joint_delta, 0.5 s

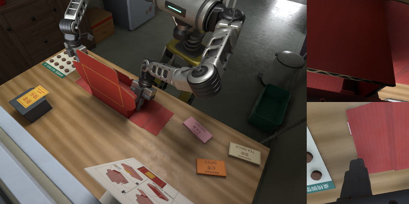R joints 94 55 -110 94 -90 70 -153, 479 -297 74, 7 2 -100, -20 98 1, 0. L joints 84 24 -118 117 42 -79 118, 408 87 19, 49 10 -86, -20 98 0, 3. Torso joints 383. Base. Camera 687 496 699, -41 -45 -79, -74 67 1

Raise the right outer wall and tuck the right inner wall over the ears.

R457469493410521499439500 L488496487485474507507498 T499 B500500500
